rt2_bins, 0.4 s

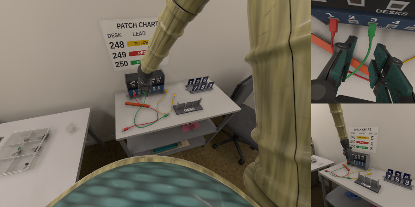R 685 144 115, 33 18 -93, 20 -97 -11, 32. Camera 129 8 609, 68 6 -73, 10 -100 0

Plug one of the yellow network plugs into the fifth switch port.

0 129 125 128 131 127 126 183
